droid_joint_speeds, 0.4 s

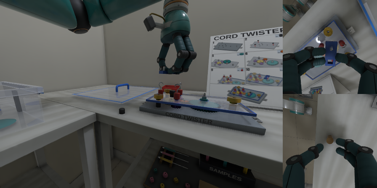R joints 136 84 -95 135 104 -78 65, 387 -192 54, 0 0 -100, 98 21 0, 27, tips 0 -23 146, 12 21 147, -12 21 147. L joints 119 60 -63 111 -78 101 127, 465 108 103, -1 1 -100, 67 74 0, 18, tips 0 19 129, 12 -16 130, -12 -16 130. Torso joints 313. Base. Head 28 12. Camera 169 44 108, 86 46 -21, 47 -88 0

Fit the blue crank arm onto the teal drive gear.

[0.00, 0.00, 0.00, 0.00, 0.00, 0.00, 0.00, 0.79, 0.000, 0.000, 0.000, 0.000, 0.000, 0.000, 0.000, 0.000, 0.000, 0.07, -0.50, -0.21, -0.28, -0.18, -0.15, 1.42, 0.98, 0.000, 0.000, 0.000, 0.000, 0.000, 0.000, 0.000, 0.000, 0.000, 0.000, 0.000, 0.000, 0.000, 0.00, 0.00]
